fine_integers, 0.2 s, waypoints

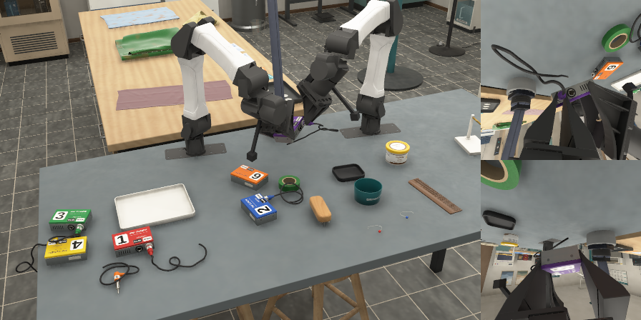R 221 -43 105, -47 65 -60, -69 -69 -22, 60. L 201 40 137, -26 -53 -81, 64 -72 27, 12. Camera 1529 -363 831, -85 12 -51, 17 99 -4
22094,-4289,10515,-22929,8041,9908,5970,20101,4005,13669,24942,8308,-6052,1151

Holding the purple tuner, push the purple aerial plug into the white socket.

22049,-4265,10464,-22867,8050,9911,4966,20080,4032,13649,24962,8309,-6062,151
